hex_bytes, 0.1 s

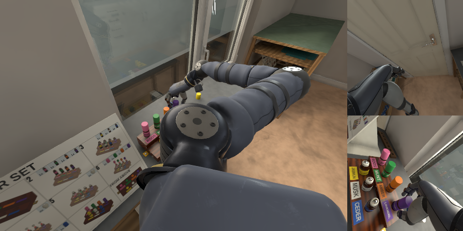R 13 508 566, -2 100 0, -100 -2 6, 38, tips 15 20 125, 24 74 126, 7 72 126, -10 41 63, -21 40 58. L -452 147 -305, 0 100 0, 97 0 -22, 96, tips 15 12 123, 21 -106 124, 4 -106 125, -13 -107 122, -28 -104 102. Base. Head -77 46. Camera 623, 0 72 69, 100 0 0

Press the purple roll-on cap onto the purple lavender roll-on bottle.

7FC7FA7828008008008D37FC8417FD7FA7F2803800800800800800800800800800800800800800800800000800800800800800800800800800800800800800800800800800800800800
